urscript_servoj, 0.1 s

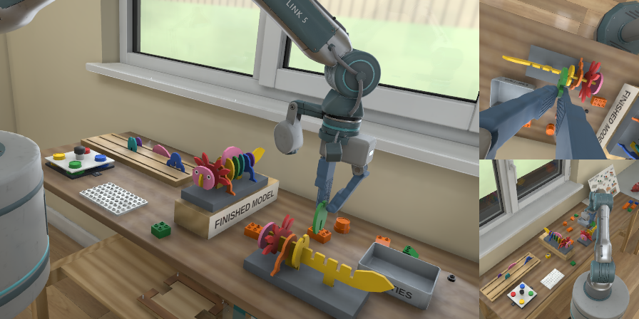R joints 44 51 76 0 52 -51, 512 -465 164, 1 0 -100, -12 99 -1, 5. Torso joints 202. Base. Camera -80 -763 481, 70 62 -35, 69 -72 10
servoj([0.7685, 0.8964, 1.3255, 0.0034, 0.9070, -0.8945])
rq_move(241)
set_torso([0.202])
set_base([0.000, 0.000, 0.0000])

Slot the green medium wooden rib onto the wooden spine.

servoj([0.7698, 0.9030, 1.3207, 0.0072, 0.9094, -0.8980])
rq_move(255)
set_base([0.000, 0.000, 0.0001])
